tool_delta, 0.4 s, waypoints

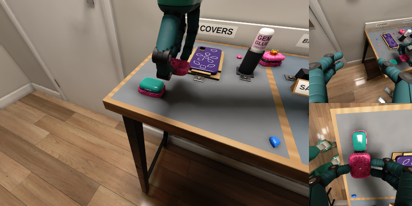R 34 124 216, 0 100 0, 41 0 91, 36, tips 0 -28 130, 12 26 130, -12 26 130. L -235 -56 307, 51 64 58, 75 -1 -66, 75, tips 0 46 146, 12 -45 147, -12 -45 147. Base. Head -6 45. Camera 192, 0 70 71, 100 0 0

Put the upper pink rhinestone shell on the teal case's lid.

R514500504500500500486t500505498i500497499m500496499 L500500500500500500501t500500500i500500500m500500500 B500500500 E501500
